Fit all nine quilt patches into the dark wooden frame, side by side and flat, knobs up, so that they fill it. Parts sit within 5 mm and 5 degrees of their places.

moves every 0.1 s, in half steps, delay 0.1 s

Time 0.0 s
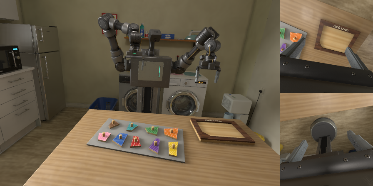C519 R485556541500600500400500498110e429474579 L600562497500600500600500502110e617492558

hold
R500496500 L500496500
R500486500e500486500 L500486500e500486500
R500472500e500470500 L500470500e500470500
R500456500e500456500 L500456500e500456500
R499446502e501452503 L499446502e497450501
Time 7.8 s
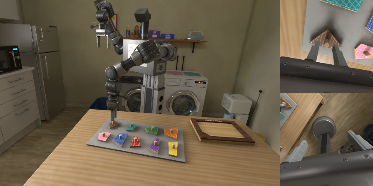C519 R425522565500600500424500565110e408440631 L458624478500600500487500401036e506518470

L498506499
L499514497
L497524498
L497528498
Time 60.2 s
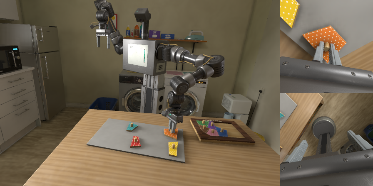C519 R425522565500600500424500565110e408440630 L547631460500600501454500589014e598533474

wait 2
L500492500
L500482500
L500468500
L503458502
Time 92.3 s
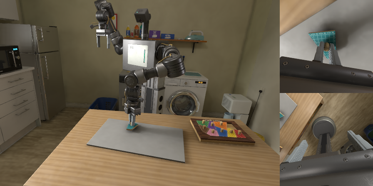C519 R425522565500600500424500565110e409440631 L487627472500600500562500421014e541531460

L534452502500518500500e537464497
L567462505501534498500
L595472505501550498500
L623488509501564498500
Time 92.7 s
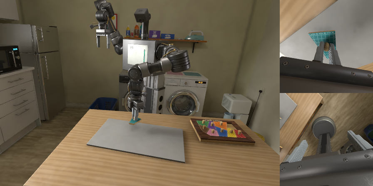C519 R425522565500600500424500565110e408440631 L496618472500600500548500412014e552525460

L639494509500574500500
L648498510500580500500
L650500511500582500500
L650500511500580500500
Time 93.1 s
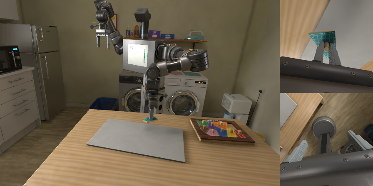C519 R425522565500600500424500565110e408440631 L523617474500600500499500400014e582525466

L650500511501580498500
L650500511501582498500
L648500510500582500500
L650500511500582500500
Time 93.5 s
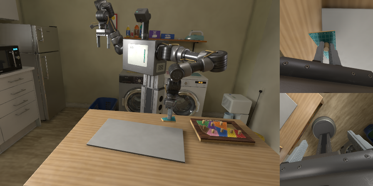C519 R425522565500600500424500565110e408440631 L552617477500600501447500415014e612527484

L647500511498580499500
L646500513498580499500e596490628
Re502500501 L647500511500582500500e575462620
L650498511500582500500e556446608
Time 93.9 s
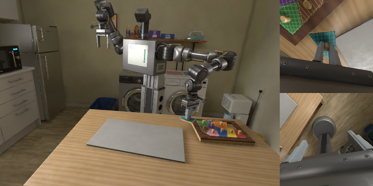C519 R425522565500600500424500565110e408440631 L582617479499600500411500454014e632525510

L652498507498582499500e544456601
L651498509498582499500
L648500510498582499500
L648500510498582499500
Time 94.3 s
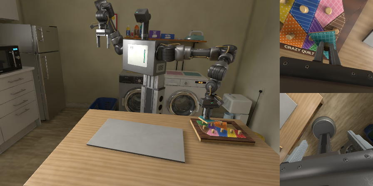C519 R425522565500600500424500565110e409440631 L611617481500600501400500508014e639517528

L645500510500582500500
L630500508500574500500e504482524
L613500507498564499500
L584502504498548499500
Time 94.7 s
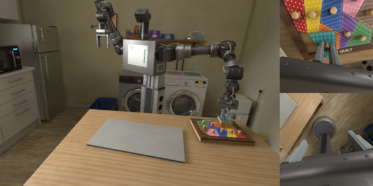C519 R425522565500600500424500565110e409440631 L639617483499600500417499556014e640513534

L555504505499530497500
L525508501501516498500
L509510501
L500510500
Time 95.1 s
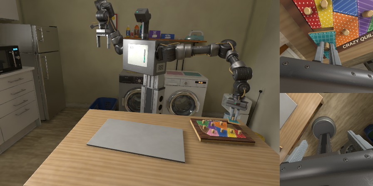C519 R425522565500600500424500565110e409440631 L649619484500600500430500571014e639512532

hold
L500504500
hold
hold
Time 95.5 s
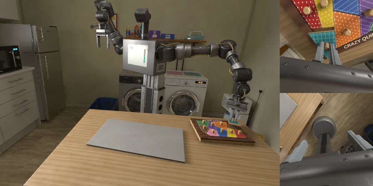C519 R425522565500600500424500565110e409440631 L649620484500600500430500571014e639513532

hold
L499508502
L499518502
L500526500
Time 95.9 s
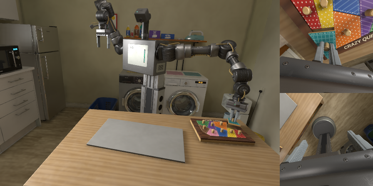C519 R425522565500600500424500565110e409440631 L649622484500600501430500571014e639514531

L498530499
L498526499
L498522499
L500516500
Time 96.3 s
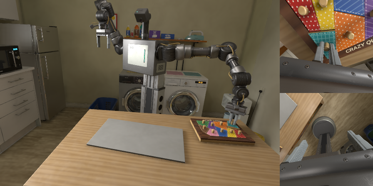C519 R425522565500600500424500565110e409440631 L649627484500600501430500571014e639516529

L500512500
L502508501
L500506500
L499504502
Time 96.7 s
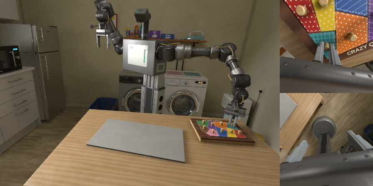C519 R425522565500600500424500565110e409440631 L649629484500600500430500571014e639518528

hold
hold
L500502500500500500513
hold
hold
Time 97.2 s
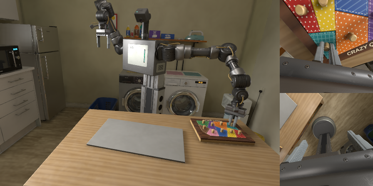C519 R425522565500600500424500565110e409440631 L649629484500600500430500571024e639518529

hold
hold
hold
L499488502e502500508
L499476502
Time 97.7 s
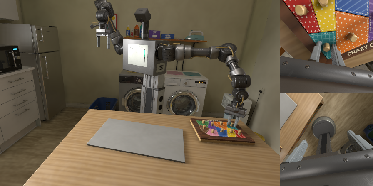C519 R425522565500600500424500565110e409440631 L649629484500600500430500571027e639518529

L499456502
L495440504
L481426512
L464418525500500500540e503452549
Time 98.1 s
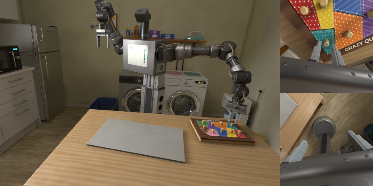C519 R425522565500600500424500565110e409440631 L648620484500600500430500571027e639511533

L446420540500500500540e503454560
L430428551499500502540
L424448557500500500540
L425464555502500501540
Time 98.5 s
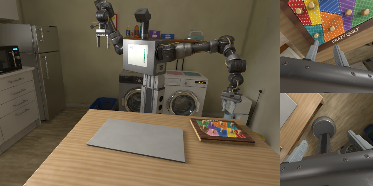C519 R425522565500600500424500565110e409440631 L637605492500600499430501571056e640502546

L440482541502500501540
L459494526501500503533
L480502514e503506511
hold
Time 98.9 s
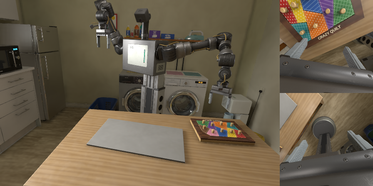C519 R425522565500600500424500565110e409440631 L626602499500600500430500571110e639500550

hold
L499500502
hold
hold
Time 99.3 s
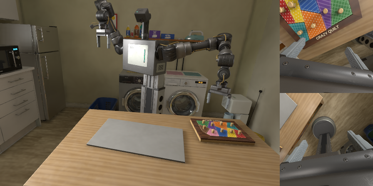C519 R425522565500600500424500565110e409440631 L626602500500600500430500571110e640501550

hold
hold
hold
hold
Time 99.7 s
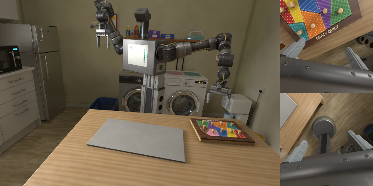C519 R425522565500600500424500565110e409440631 L626602500500600500430500571110e640501550

hold
hold
hold
hold
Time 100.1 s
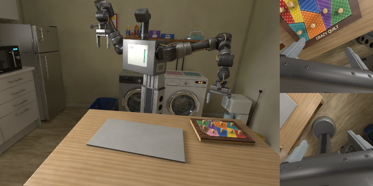C519 R425522565500600500424500565110e409440631 L626602500500600500430500571110e640501550

done
